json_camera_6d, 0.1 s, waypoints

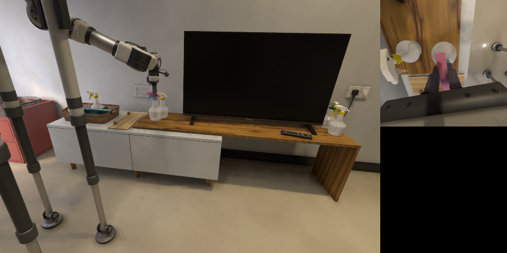R -232 -213 1224, -3 92 38, 3 39 -92, 19. Base. Camera 905, 3 -93 -38
{"arm": {"position": [-0.232, -0.213, 1.224], "rotation": [0.999, 0.012, 0.039, 0.031, 0.385, -0.922], "gripper": 0.019}, "base": [0.000, 0.000, 0.000]}

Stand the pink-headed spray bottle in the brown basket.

{"arm": {"position": [-0.286, -0.224, 1.231], "rotation": [0.995, -0.007, 0.098, 0.093, 0.385, -0.918], "gripper": 0.000}, "base": [0.001, 0.000, 0.000]}
